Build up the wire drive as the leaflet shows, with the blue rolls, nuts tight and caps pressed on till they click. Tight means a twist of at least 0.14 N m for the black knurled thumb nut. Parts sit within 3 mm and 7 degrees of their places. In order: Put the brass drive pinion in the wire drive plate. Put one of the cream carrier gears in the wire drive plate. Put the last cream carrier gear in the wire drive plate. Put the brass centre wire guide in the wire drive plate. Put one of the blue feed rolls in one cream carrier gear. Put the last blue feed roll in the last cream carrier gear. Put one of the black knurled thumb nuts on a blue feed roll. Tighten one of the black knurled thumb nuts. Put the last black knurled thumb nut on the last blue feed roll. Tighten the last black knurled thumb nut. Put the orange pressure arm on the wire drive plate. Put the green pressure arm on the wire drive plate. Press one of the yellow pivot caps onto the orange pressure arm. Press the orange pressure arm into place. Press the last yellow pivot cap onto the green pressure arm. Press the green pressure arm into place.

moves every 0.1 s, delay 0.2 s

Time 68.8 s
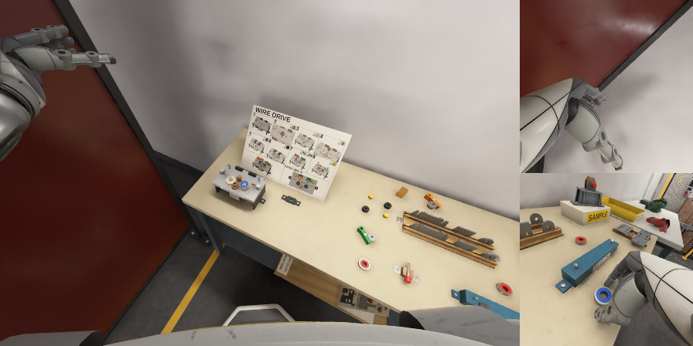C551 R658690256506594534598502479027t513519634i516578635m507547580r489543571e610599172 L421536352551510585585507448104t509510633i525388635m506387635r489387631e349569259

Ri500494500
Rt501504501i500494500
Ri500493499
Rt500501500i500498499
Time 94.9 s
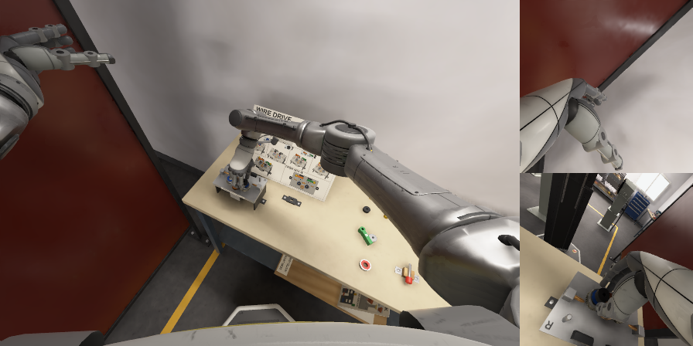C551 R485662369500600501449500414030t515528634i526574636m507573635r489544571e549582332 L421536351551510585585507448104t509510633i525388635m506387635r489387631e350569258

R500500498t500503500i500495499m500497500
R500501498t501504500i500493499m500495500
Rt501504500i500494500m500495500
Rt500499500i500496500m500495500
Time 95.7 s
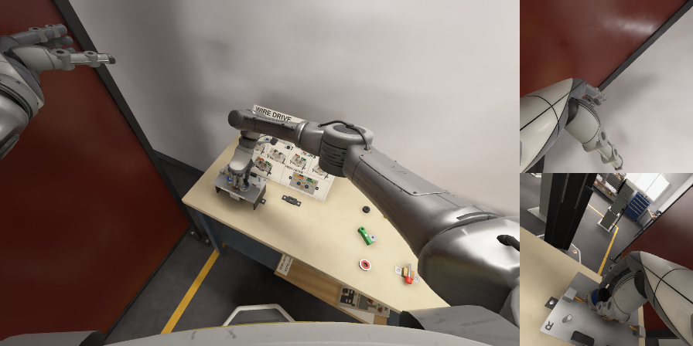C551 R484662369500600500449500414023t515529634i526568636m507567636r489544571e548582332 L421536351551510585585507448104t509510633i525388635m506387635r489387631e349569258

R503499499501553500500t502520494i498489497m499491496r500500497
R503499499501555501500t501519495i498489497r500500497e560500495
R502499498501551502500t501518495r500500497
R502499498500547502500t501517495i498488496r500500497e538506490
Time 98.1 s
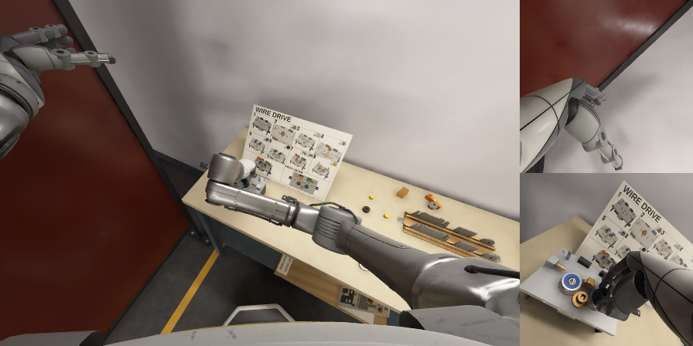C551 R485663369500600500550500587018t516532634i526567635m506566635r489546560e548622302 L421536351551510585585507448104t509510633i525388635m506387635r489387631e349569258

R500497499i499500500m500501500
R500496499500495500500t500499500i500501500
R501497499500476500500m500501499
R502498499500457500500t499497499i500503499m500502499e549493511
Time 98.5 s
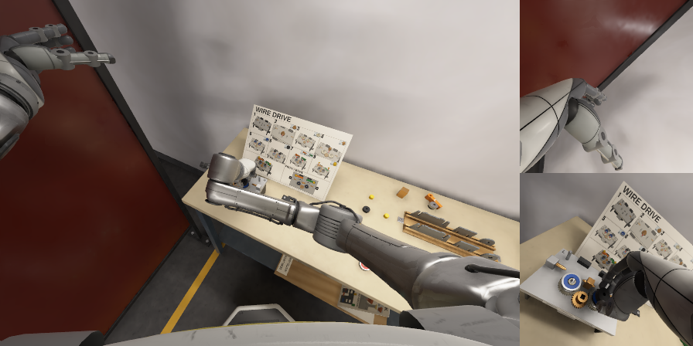C551 R484662369501600500550500587021t515531634i526569636m506568636r489546560e548622303 L421536351551510585585507448104t509510633i525388635m506387635r489387631e349569258

R502499499500447501500t500497500
R502499499499445501500t500498500i500502500e557479517
R502499499499445501500t500500501i500502500m500502500r500499502
R501498499499445501500m500502500r500498504e545463523
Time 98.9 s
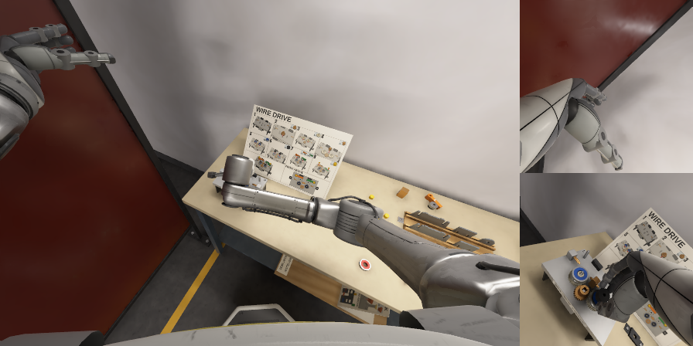C551 R485662369502600500512499599025t515529633i526571635m506570635r489546560e565619307 L421536351551510585585507448104t509510633i525388635m506387635r489387631e350569259

R501498499499445502500i500501500r500499506
R501498499499445502500r500499506
R502498500499449502500m500501501r500499506
R503497501499452501500
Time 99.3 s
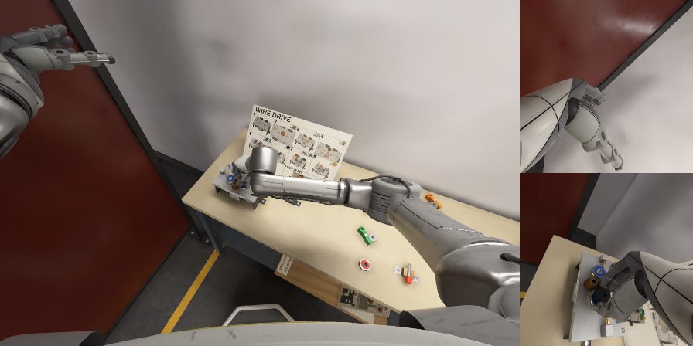C551 R484662369502600500431501572028t515528634i526573635m506573635r489545564e582605315 L421536351551510585585507448104t509510633i525388635m506387635r489387631e349569258

R503497502498456501500r500499503
R502496502499458501500
R500496500499457501500r500500501
R500497499499452500500
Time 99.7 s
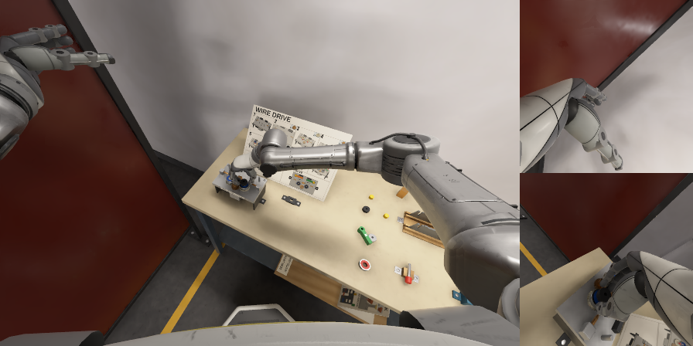C551 R485663369502600501401502511029t515528634i526573635m506574636r489543570e582583329 L421536351551510585585507448104t509510633i525388635m506387635r489387631e349569258

R500497498498447500500
R499497497498445500500
R499497497498449499500
R500498497499468499500
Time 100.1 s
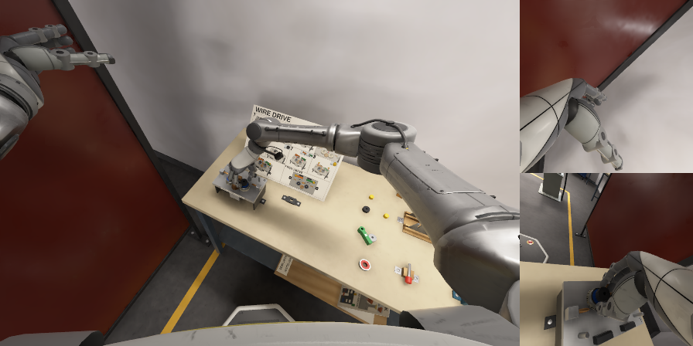C551 R485662370500600502415501447029t515528634i526573635m506574636r489543571e567581332 L421536351551510585585507448104t509510633i525388635m506387635r489387631e349569258

R501498497499488499500
R503498498
hold
hold
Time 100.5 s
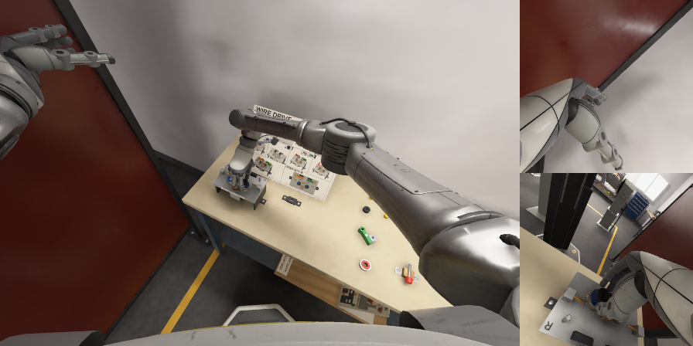C551 R485662369499600500449500414029t515528634i526573635m506574636r489543571e549581332 L421536351551510585585507448104t509510633i525388635m506387635r489387631e350569258

Ri500501500m500499499
R500501498t501504500i500497500m500495499
R501502498t501505500i500496500m500495500
Rt501505500m500496500
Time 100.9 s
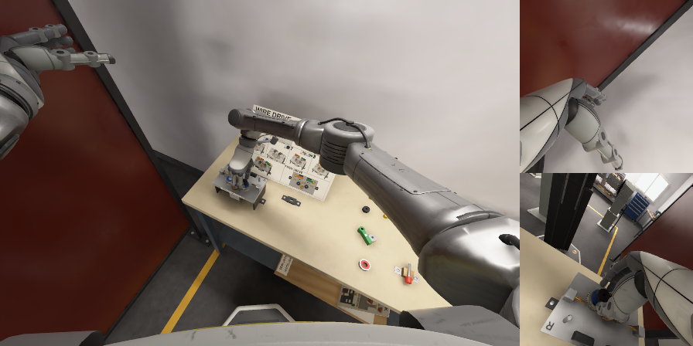C551 R484662369500600500449500414029t515528634i526573635m506573635r489543571e547580332 L421536351551510585585507448104t509510633i525388635m506387635r489387631e349569258

Rt500499500i500496500m500496500
Ri500496500m500495500
R501499498500504500500i500496500m501500500
R501499499501522500500i499496500m500501500e527501503
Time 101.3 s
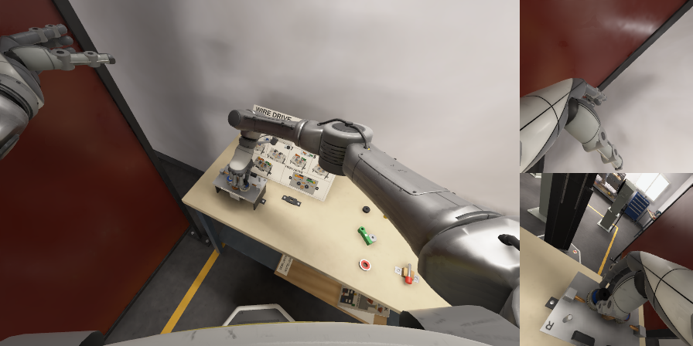C551 R484662369500600500449500414022t515530635i526569635m506568635r489543571e547581332 L421536351551510585585507448104t509510633i525388635m506387635r489387631e349569258

R502500500501541500500t500503499i499500500m500498499
R504500500501552501500t501511498i499497499m500494499r500500499
R503499500501554501500t502518495i498492497m500491496r500500497e559496496
R502499499501551501500t502521494i498488496m499488495
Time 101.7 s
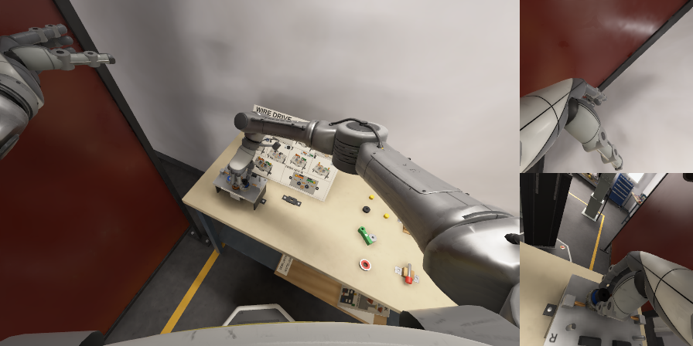C551 R485663369502600501426502432022t515529634i526567636m507568635r489543571e559581333 L421536351551510585585507448104t509510633i525388635m506387635r489387631e350569258

R502499498500546502500t501519494r500500497e536498494
R502499498500543502500t501518494r500500497e531521484
R501499497501543502500t501518494r500500497
R501499497502545502500t501519494r500500497
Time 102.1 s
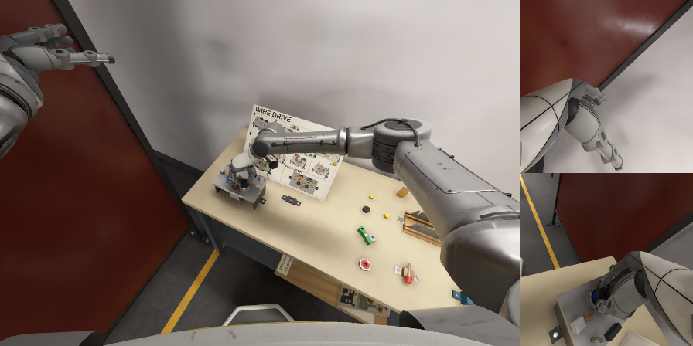C551 R484663369502600500400502497018t516533634i526567635m506567635r489543568e579579331 L421536351551510585585507448104t509510633i525388635m506387635r489387631e349569258

R501499497502548501500t501519494r500501497
R501499498501553501500t501518494r500501497
R500499498501555501500t501518494r500501497
R500499498502556500500t501518494r500501498
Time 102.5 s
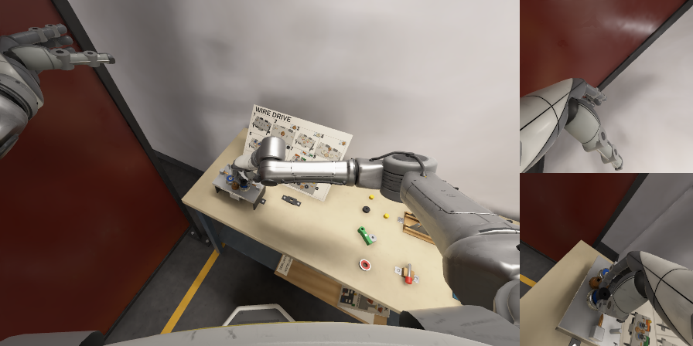C551 R484663369501600499418501557018t516533634i526567635m506567635r489544564e585597320 L421536351551510585585507448104t509510633i525388635m506387635r489387631e349569258

R500499498502556499500t501518494r500501498e451534479
R500499498501556499500t500518494r500501499e446521488
R500499499501555499500t500518494r500501499e442512492
R500499498501553499500t500519494
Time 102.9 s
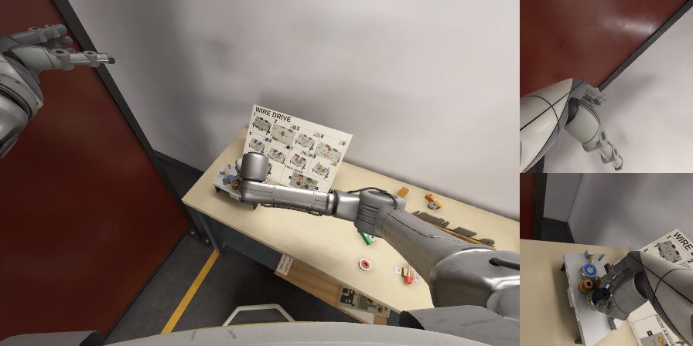C551 R484663369500600499482501598018t516532634i526567635m506566635r489545561e571616309 L421536351551510585585507448104t509510633i525388635m506387635r489387631e349569258

R500498498501536499500t500519494
Rt500520494i498490497
R501499498500503499500t500519494
Rt500519494
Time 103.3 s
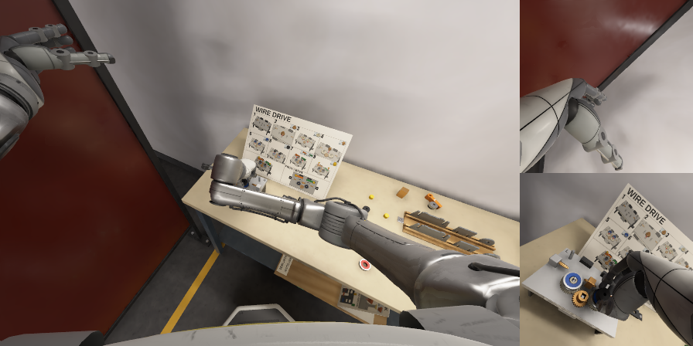C551 R485663369499600500548500588018t516532634i526567635m506566635r489546560e551621305 L421536351551510585585507448104t509510633i525388635m506387635r489387631e350569258

Rt499513497i499493498m500493497
R500498498t500505499i500497499m500497499
R500497498t500499500i499500500m500501500
R501496499i499500500
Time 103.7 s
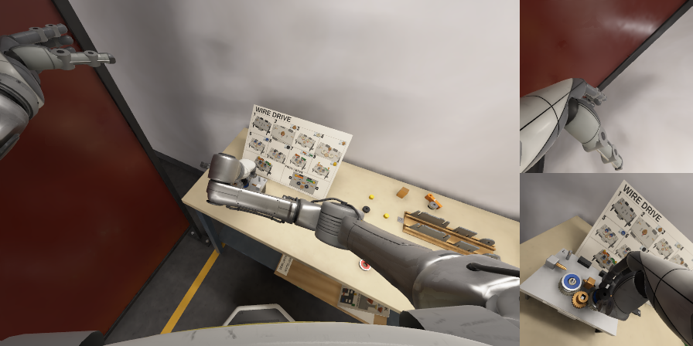C551 R484663369500600500550500586018t516532634i526567636m506566635r489546560e550620304 L421536351551510585585507448104t509510633i525388635m506387635r489387631e349569258

R501496499500498500500t500499500i499500500
R501497499500481500500t500499500i500500499m500500499e522495507
R501498499500460500500t500498500i500502500m500502500
R502499499500448500500t500497499i500503499m500503499e558485515
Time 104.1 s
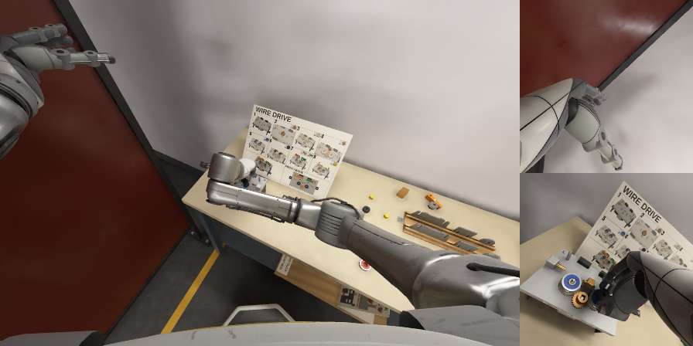C551 R485662369500600500550500587022t515530634i525569636m506568636r489546560e550620305 L421536351551510585585507448104t509510633i525388635m506387635r489387631e349569258

R502499499500445501500t500498500i500503500
R502499499500445501500m500502500r500500501
R501499499499444501500i500502500m500502500r500498505e546464521
R501498499499444501500m501502500r500497507
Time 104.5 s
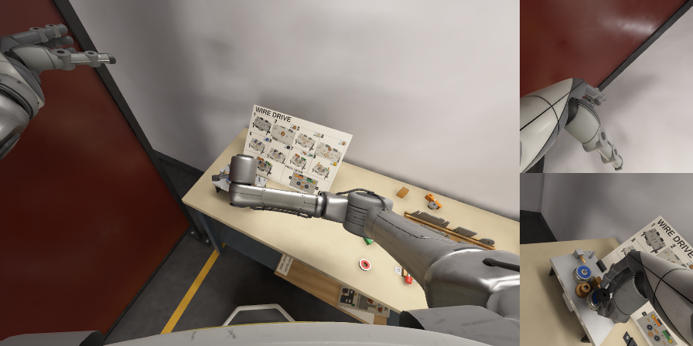C551 R484662369501600500487500599027t515528633i525572635m506571635r489546560e570615310 L421536351551510585585507448104t509510633i525388635m506387635r489387631e349569259

R502498499499445501500r500498507
R502498499499450502500r500499506
R502497500498455502500r500500504
R503497501498458501500
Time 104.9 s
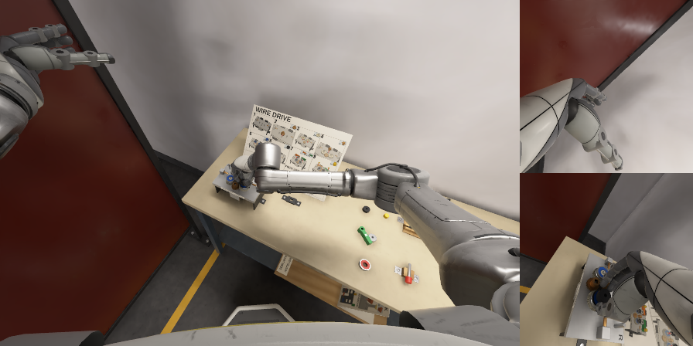C551 R484662369502600501420501560030t515528634i525574635m507574635r489543567e584598320 L421536351551510585585507448104t509510633i525388635m506387635r489387631e349569258

R503497502499460501500
R501497501499461500500
R500497499499458500500
R500497498499451500500
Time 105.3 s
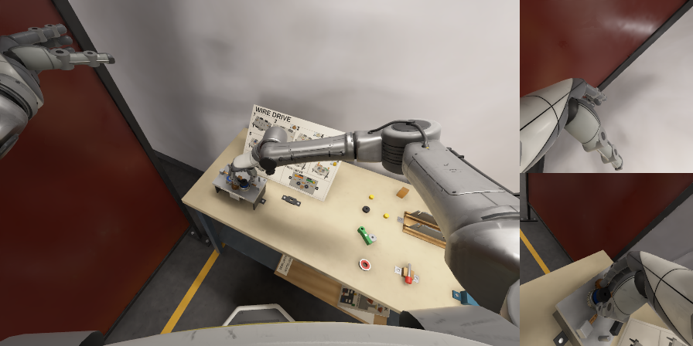C551 R485662369501600501400501503030t515528634i525574635m507574635r489543571e580577331 L421536351551510585585507448104t509510633i525388635m506387635r489387631e349569258

R500498498498446500500
R499497498498445500500
R499497497498456500500
R500498497499477499500
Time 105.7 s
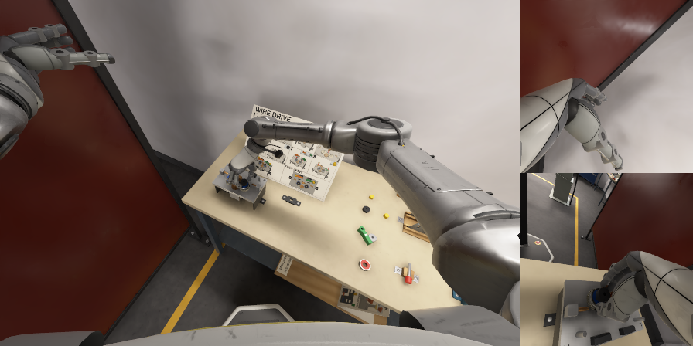C551 R484662369500600502419501441030t515528634i525574635m507574635r489543571e564579333 L421536351551510585585507448104t509510633i525388635m506387635r489387631e349569258

hold
hold
hold
R501499498
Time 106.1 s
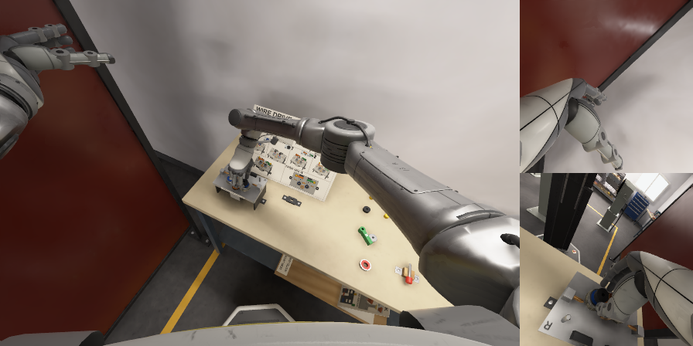C551 R485662369500600500449500414030t515528634i525574635m507574635r489543571e549580332 L421536351551510585585507448104t509510633i525388635m506387635r489387631e350569258

Rt500501500i500499500m500499500
R501501498t501504500i500496500m500496500
R502502498
R502502499t501504500i500496500m500495500
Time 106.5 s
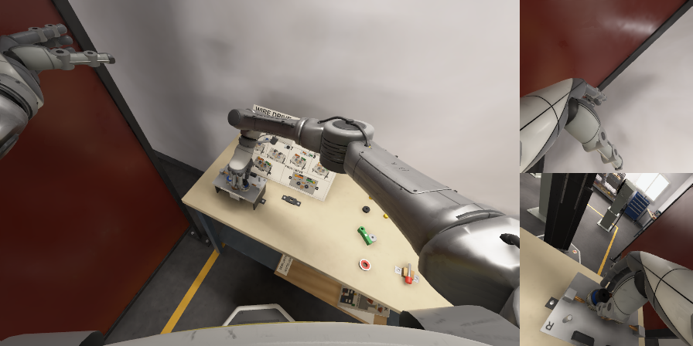C551 R484662369500600500449500414029t515528634i525574635m507574635r489543571e548580332 L421536351551510585585507448104t509510633i525388635m506387635r489387631e349569258

Rt500498500i500496500m500495500
R501499498i500496500m500495500
R501499498500504500500t500504499i500499499m500499499e500497501
R502499499501522500500t501513497i499496498m500496497r500500498
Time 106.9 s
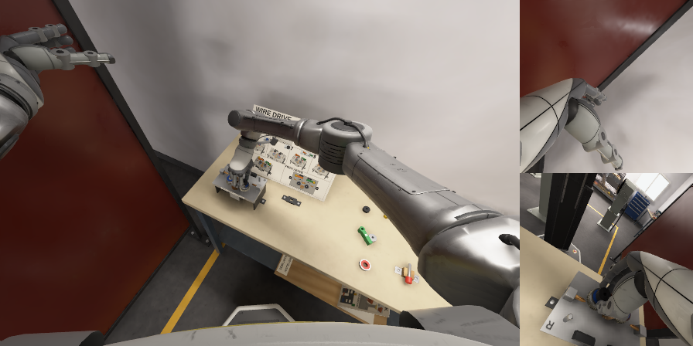C551 R484663369500600500449500414022t515530634i525569635m507569635r489543571e547580332 L421536351551510585585507448104t509510633i525388635m506387635r489387631e349569258

R502499500501541500500t502520494i499493497m499493496r500500497
R504499499500552501500t502520495i499491498m499492497r500500497e564499499
R503499498500555501500t501518495r500500497e557492498
R502498498501549501500t501517495i498489497r500500497
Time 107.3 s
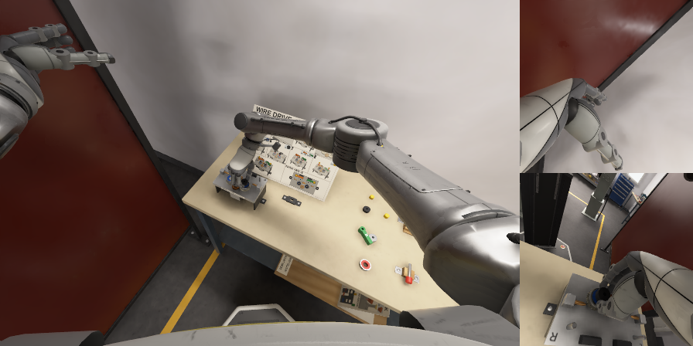C551 R485663369502600501426502432019t516532633i525568635m507567634r489543569e559579333 L421536351551510585585507448104t509510633i525388635m506387635r489387631e350569258

R502499497501542502500t501516495r500500497
R501499497501539502500t501516495r500501497e529510490
R501499496500539502500t500516495r500501497
R501499496500540502500t500517494r500501497
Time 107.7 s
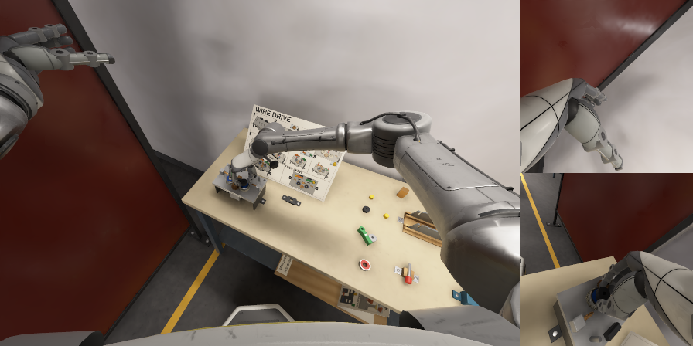C551 R484663370502600500401502488018t516533634i526569635m506566634r489543566e577575333 L421536351551510585585507448104t509510633i525388635m506387635r489387631e349569258

R500500496501543501500t500517494
R500499497502549501500t500517494r500501498
R500499497502554501500t500517494
R499499497502555500500t500517495r500502499
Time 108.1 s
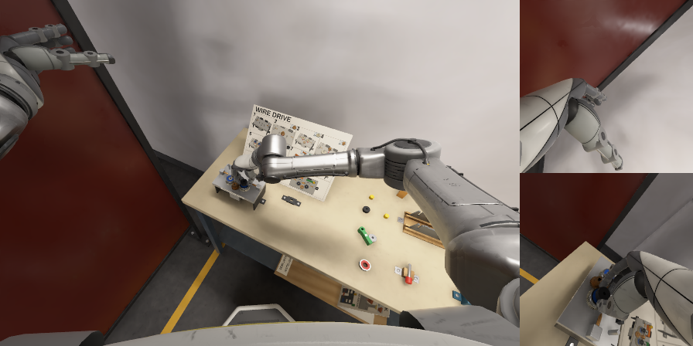C551 R484663369501600499413502550018t516533634i526569635m506566634r489545562e585590324 L421536351551510585585507448104t509510633i525388635m506387635r489387631e349569257

R499499498501555500500t500517495
R499499498501556500500t500517495e448531482
R499499498501556499500t500517495m501494498e444519490
R499499499501555499500t500518495
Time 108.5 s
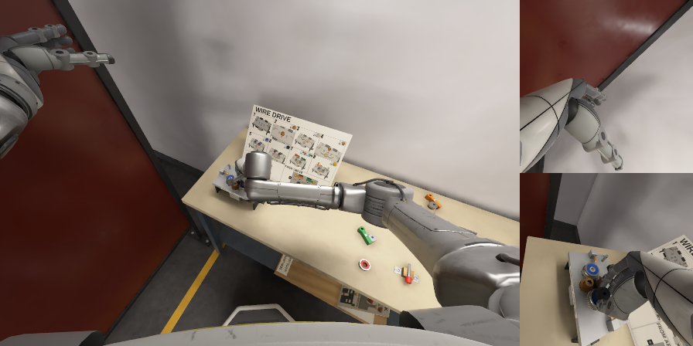C551 R484663369500600499472501596018t516533634i526568635m506566634r489547560e575612312 L421536351551510585585507448104t509510633i525388635m506387635r489387631e349569258

R499499499501545498500t499518495e446506493
R499499498501525498500t500518494
Rt499518494
R500499499t499518494
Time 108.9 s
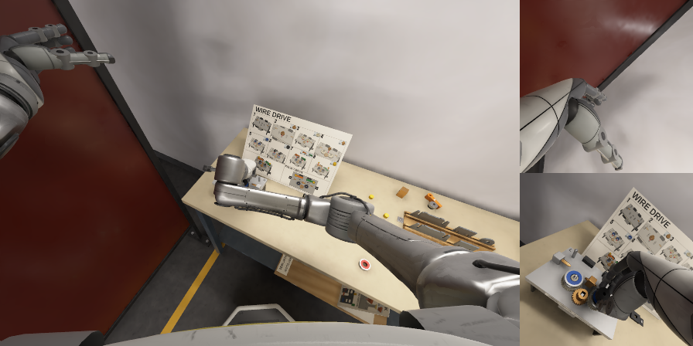C551 R485663369499600500544501590018t516532634i526568635m507566635r489547560e554618308 L421536351551510585585507448104t509510633i525388635m506387635r489387631e349569258

R500499499500500500500t499517494
R500498499t499510497i499494498m500497498
Rt500501500i500499500m500499500
R500497500t500499500i500501500m500501500
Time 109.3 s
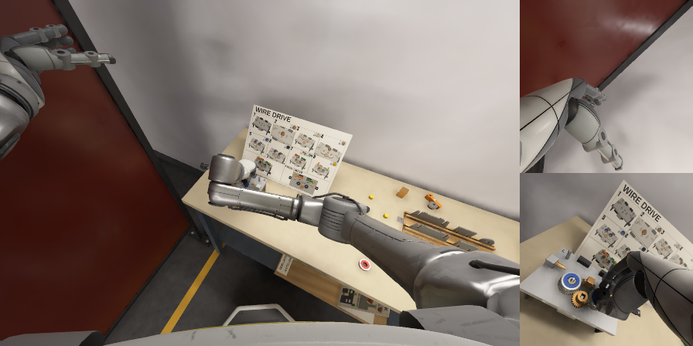C551 R484663369500600500550499586018t516533634i526568635m507566635r489547560e551618307 L421536351551510585585507448104t509510633i525388635m506387635r489387631e349569258

R500496500
R500496499500490500500t500500499i500501500m500501500
R500497499500470500500t500500499i500501500m500501500
R501498499500453500500t500497500i500503500m500502499e551487513
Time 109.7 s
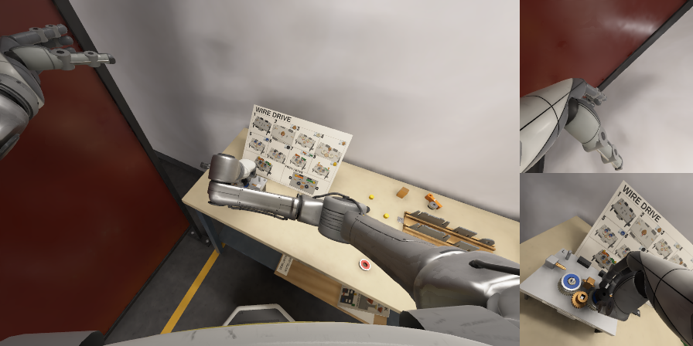C551 R485662369500600500550500586022t515530634i526569635m507568635r489547560e551618307 L421536351551510585585507448104t509510633i525388635m506387635r489387631e349569258

R502499499500446500500
R502499499499445501500t500498500e554473517
R502499499499445501500t500501500m500502500r500499502
R502498499499444501500t500500501m500502501r500498505
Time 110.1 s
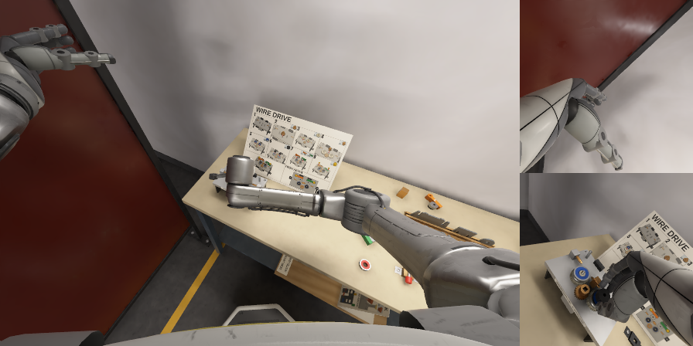C551 R484662369502600501497499600027t515528633i526572635m507571635r489547560e568614311 L421536351551510585585507448104t509510633i525388635m506387635r489387631e349569258

R501498499499445501500m500502501r500499506e528449527
R501497500499448502500r500499506
R502497500498455502500r500499505
R502498500498460501500r500498504
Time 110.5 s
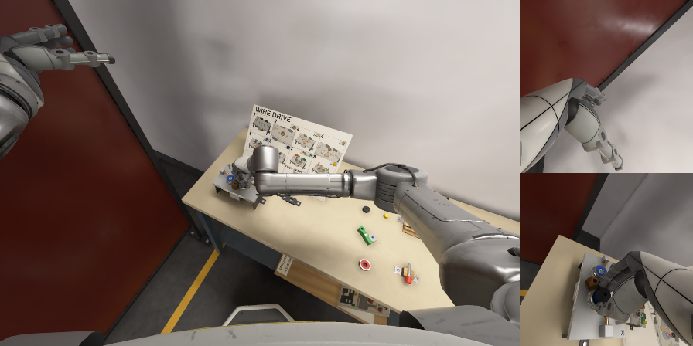C551 R484663369502600501427501568028t515528634i526573635m507573635r489545565e584598320 L421536351551510585585507448104t509510633i525388635m506387635r489387631e349569258

R502497501499463501500r500499503e478446526
R502497502500465500500
R501497501499466500500e476501505
R500497499498463500500
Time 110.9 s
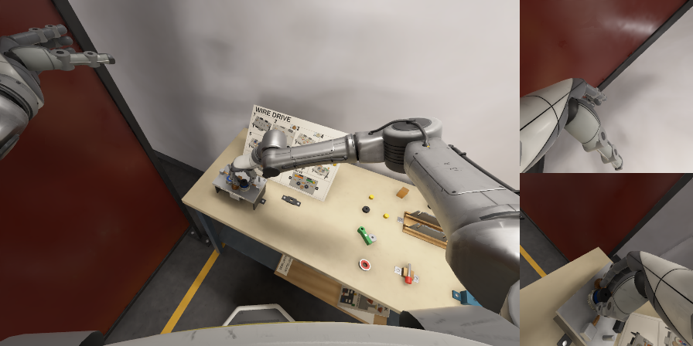C551 R484663369501600501401501514029t515528635i526573635m507573635r489543570e581575332 L421536351551510585585507448104t509510633i525388635m506387635r489387631e349569258

R501498497498455500500
R500497498499448500500
R499498497499445500500
R499498497498452499500
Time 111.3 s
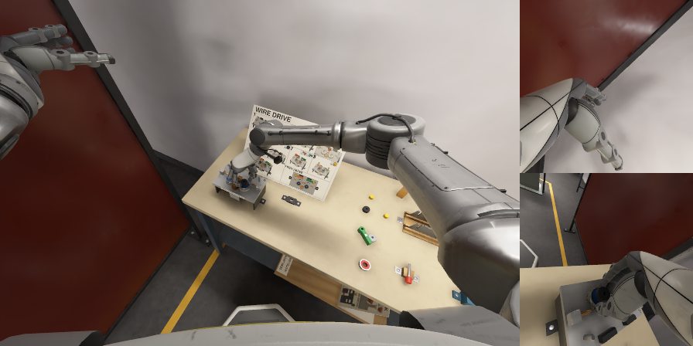C551 R485662370501600501408501461029t515528635i526573635m507573635r489544571e570577333 L421536351551510585585507448104t509510633i525388635m506387635r489387631e349569258

R499498496498473499500
hold
R503498498500498499500
hold
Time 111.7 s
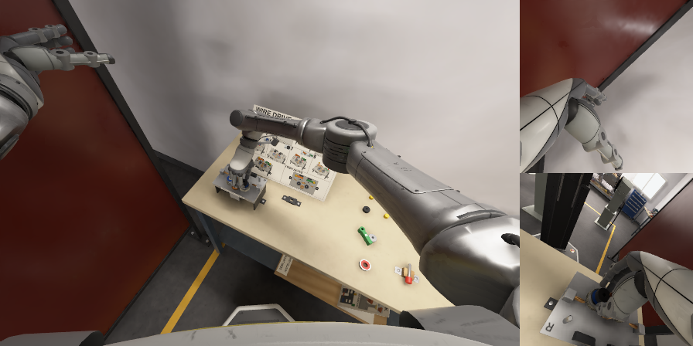C551 R484662369499600500447500415029t515528635i526573635m507573635r489544571e549580332 L421536351551510585585507448104t509510633i525388635m506387635r489387631e350569258

hold
R500501499t501504500i500497500m500497500
R501502499t501506500i500495500m500495500
Rt501506500i500495500m500495500
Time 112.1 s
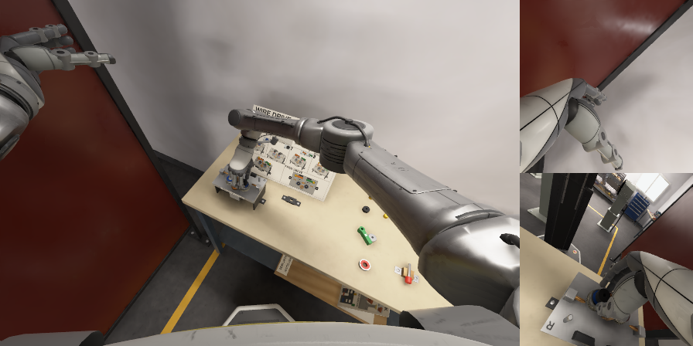C551 R484662369500600500449500414029t515528635i526573635m507573635r489544571e547579332 L421536351551510585585507448104t509510633i525388635m506387635r489387631e349569258

Rt500500499i500495500m500495500
Rt501505498i499498499m500498499
R502500498501504500500t501513496i499495498m500495497r500500498
R502500499501522500500t502521494i498492497m499492496r500500497e528498504
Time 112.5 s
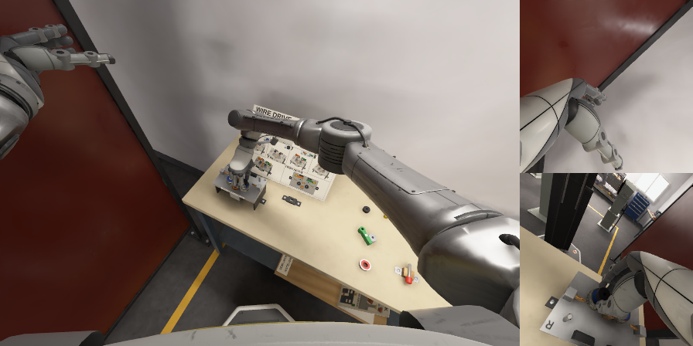C551 R485663369500600500449500414022t515531635i526569636m507569636r489544571e547580332 L421536351551510585585507448104t509510633i525388635m506387635r489387631e350569258

R502499499501542500500t502522493i498490497m499491496r500500497
R503499499500553500500t502521494r500500497
R503499498500554501500t502520494i498489497r500500497
R502499498501548502500t501519494r500500497e543487499
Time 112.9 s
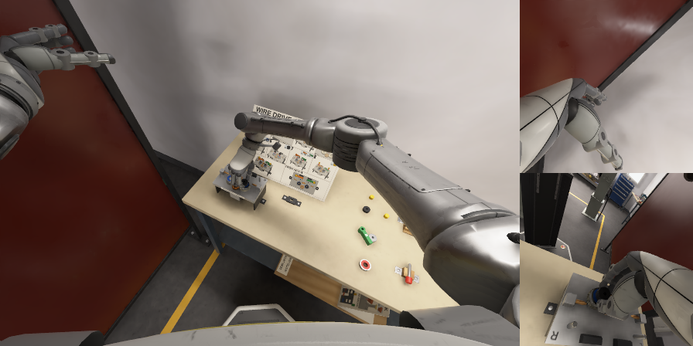C551 R485663369502600501426502432019t516533634i526569635m506567635r489544568e559579333 L421536351551510585585507448104t509510633i525388635m506387635r489387631e350569258

R501499498501542502500t501519494m500491497r500500497
R501499498500538502500t501519494i498488496r500501497e526504493
R500499497500537502500t501519494r500501497
R500499497501538502500t501519494m500492497e521547476
